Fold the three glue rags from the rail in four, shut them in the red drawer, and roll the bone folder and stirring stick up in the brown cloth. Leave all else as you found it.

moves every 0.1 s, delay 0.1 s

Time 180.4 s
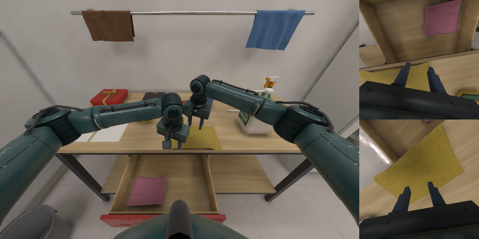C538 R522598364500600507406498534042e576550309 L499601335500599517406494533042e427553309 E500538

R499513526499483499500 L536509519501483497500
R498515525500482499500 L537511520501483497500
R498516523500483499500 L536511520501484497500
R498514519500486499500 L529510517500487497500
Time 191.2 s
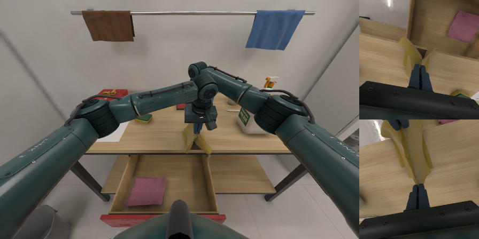C538 R520590375500600505400500500002e563545311 L520589343500598517400500500003e449547311 E500538

R499509504 L500509504
R500511505501500500500 L500512505
R500513505 L500513505
R500513505 L500512504
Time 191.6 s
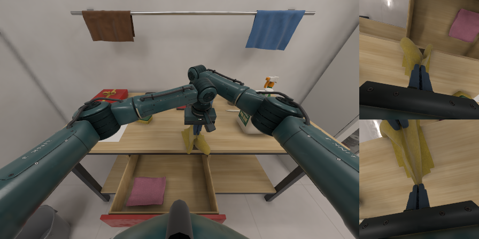C538 R520594376500600506400500500002e561547311 L520594345500598517400500500003e449550311 E500538

R499512505 L500512504500499500500
R500512504 L500513504
R500513503 L500513503
R500513503 L500512503
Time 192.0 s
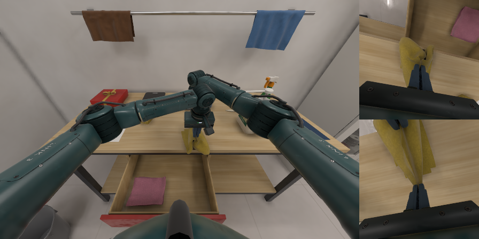C538 R520599378500600506400500500002e559549311 L520599346500598517400500500003e450552311 E500538

R500513503 L500512502
R500513502 L500513502
R500513501 L500513501
R500513501 L500513501
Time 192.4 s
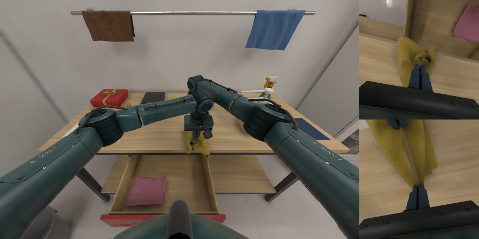C538 R520605379500600506400500500002e558551311 L520604347500598517400500500003e450555310 E500538

R500513501 L500513500
R500513500 L500513500
R500513500 L500513500
R500512500 L500513500
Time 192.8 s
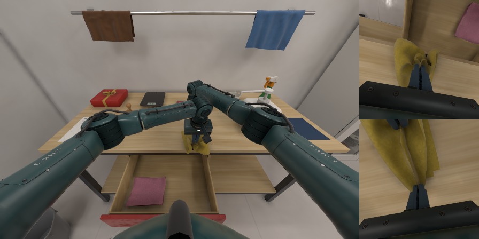C538 R520610379500600506400500500002e557554310 L520610347500598517400500500003e450558310 E500538

R500510500 L500511500
R500508500 L500508500
hold
L500502499
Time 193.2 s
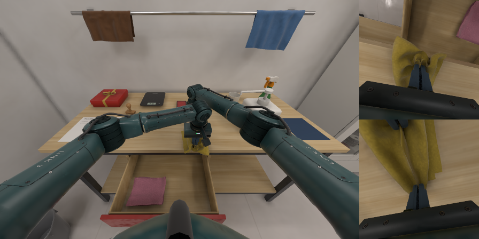C538 R520613379500600506400500500002e556555310 L520613347500598517400500499003e451559309 E500538

hold
hold
hold
R500500500500500500528 L500501500500500500527
hold
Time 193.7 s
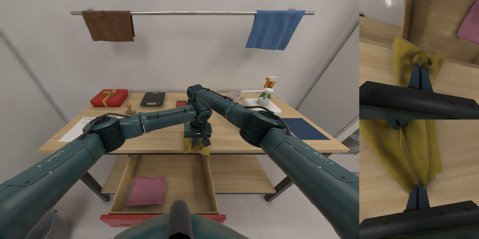C538 R520613379500600506400500500004e556555310 L520613347500598518400500500004e451559309 E500538

hold
hold
hold
hold
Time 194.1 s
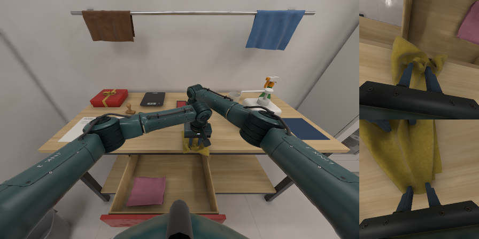C538 R520613379500600506400500500030e556555310 L520613347500598517400500500030e451560309 E500538

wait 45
R500499500 L500499500
R500498500 L500498500
R500497500 L500497500
R500496500e501495501 L500496500
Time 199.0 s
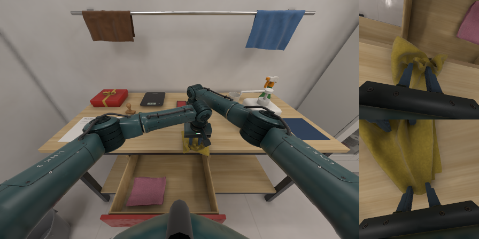C538 R520613379500600506400500500030e556555310 L520612347500598517400500500030e451559309 E500538

R500491500e503491501 L500491500
R500485501e503491500 L500485500
R500479500 L500479500e499486503
R500476500 L500476500500501500500
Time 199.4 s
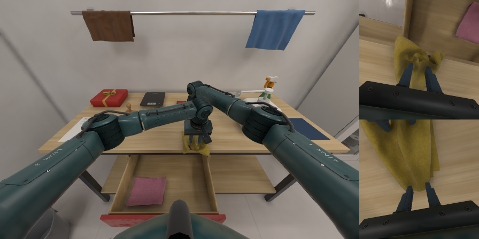C538 R520607379500600506400500500030e557552311 L520607347500598517400500500030e450556310 E500538

R501478500501503501500 L499478500501503501500
R502483499502506501500 L498484500501506502500
R506487497504511502500 L496490498503510504500
R509488495505514503500 L493492496504514505500
